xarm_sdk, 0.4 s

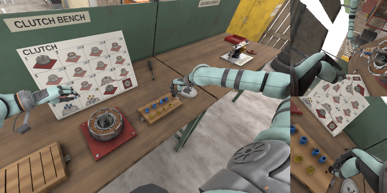R 468 -452 75, 0 0 -100, 99 14 0, 6, tips 13 29 104, 20 49 105, 6 46 105. L 539 21 195, 31 -65 -70, 11 75 -65, 5, tips 13 -27 105, 13 -52 106, 6 -37 62. Base. Head -29 41. Camera 117 -43 550, 60 -37 -71, -48 -87 5
right.set_servo_cartesian([467.9, -452.5, 74.5, 179.8, 0.0, 97.8])
right.set_gripper_position(64)
right.move_thumb(13.1, 28.8, 104.5)
right.move_index(20.1, 48.9, 105.4)
right.move_middle(5.7, 46.1, 105.0)
left.set_servo_cartesian([538.6, 20.5, 194.8, -137.1, 17.6, -172.7])
left.set_gripper_position(48)
left.move_thumb(12.8, -27.1, 104.5)
left.move_index(12.8, -51.9, 105.7)
left.move_middle(5.6, -36.5, 62.1)
base.move(0.0, 0.0, 0.0)
head.move(-29.2, 40.5)

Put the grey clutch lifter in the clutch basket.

right.set_servo_cartesian([467.1, -420.9, 120.0, 179.8, 0.0, 97.8])
right.set_gripper_position(0)
right.move_thumb(13.9, 36.6, 102.3)
right.move_index(19.2, 43.8, 103.9)
right.move_middle(5.4, 43.6, 103.7)
left.set_gripper_position(53)
left.move_thumb(12.8, -27.5, 104.6)
left.move_index(12.5, -52.4, 105.6)
left.move_middle(5.5, -36.5, 61.9)
base.move(0.2, -0.1, 0.0)
